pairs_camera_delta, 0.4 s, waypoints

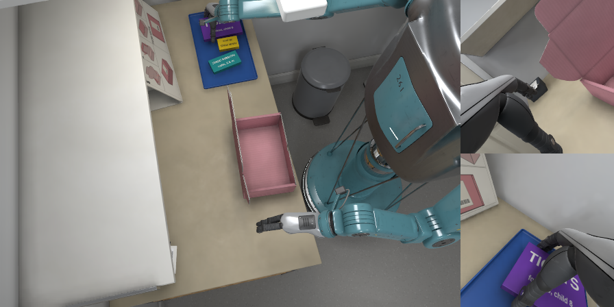R -77 -480 1375, -20 38 90, -21 -92 34, 96, tips 15 -13 122, 21 104 125, 4 103 125. L 135 199 982, -32 35 88, 95 8 31, 96, tips 15 12 123, 21 -106 124, 4 -106 125. Base. Camera 1135, -2 -35 -94

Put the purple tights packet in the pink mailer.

R: position x=+0 y=-2 z=-5 rotation rx=-0.1 ry=+0.0 rz=+0.0 grip=-14 thumb thumb_x=+0 thumb_y=+15 thumb_z=+4 index index_x=+0 index_y=-13 index_z=+3 middle middle_x=+0 middle_y=-7 middle_z=+1 | L: position x=+0 y=+0 z=+0 grip=-1 thumb thumb_x=+0 thumb_y=+0 thumb_z=+0 index index_x=+0 index_y=+0 index_z=+0 middle middle_x=+0 middle_y=+0 middle_z=+0 | base forward=+0 left=+0 turn_left=+0.0
